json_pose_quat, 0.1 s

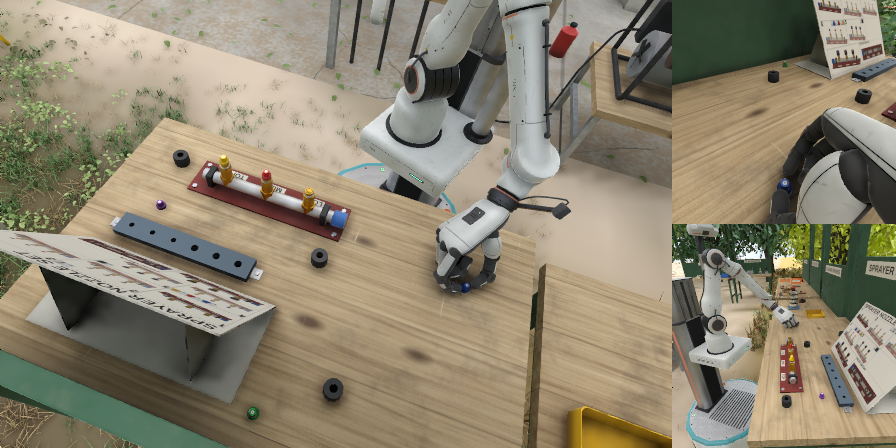R 451 382 5, 30 43 -85, 82 -58 0, 11, tips 24 44 155, 25 90 156, 9 61 105, -14 57 94, -31 55 84. Camera 946 340 767, -47 -29 -83, -64 76 9
{"arm": {"position": [0.451, 0.382, 0.005], "rotation": [0.127, -0.854, -0.442, -0.244], "gripper": 0.011, "thumb": [0.024, 0.044, 0.155], "index": [0.025, 0.090, 0.156], "middle": [0.009, 0.061, 0.105], "ring": [-0.014, 0.057, 0.094], "little": [-0.031, 0.055, 0.084]}}

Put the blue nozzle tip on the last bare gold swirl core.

{"arm": {"position": [0.452, 0.382, 0.005], "rotation": [0.128, -0.854, -0.442, -0.244], "gripper": 0.006, "thumb": [0.024, 0.046, 0.154], "index": [0.025, 0.085, 0.156], "middle": [0.009, 0.062, 0.105], "little": [-0.030, 0.055, 0.084]}}
